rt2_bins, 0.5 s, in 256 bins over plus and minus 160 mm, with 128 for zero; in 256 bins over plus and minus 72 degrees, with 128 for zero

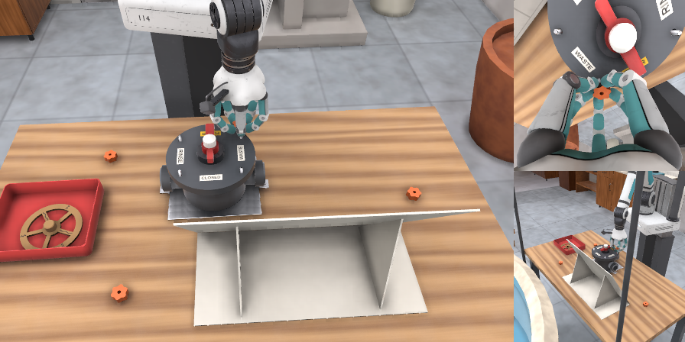R 364 209 143, 0 0 -100, -97 -23 0, 22, tips 0 -16 145, 17 -7 144, 13 18 146, -12 14 145, -15 -5 145. Camera 969 345 724, -64 -11 -76, -17 99 1

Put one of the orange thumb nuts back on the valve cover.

0 130 130 121 128 128 128 244 127 127 128 128 128 128 128 128 128 129 129 128 128 128 128
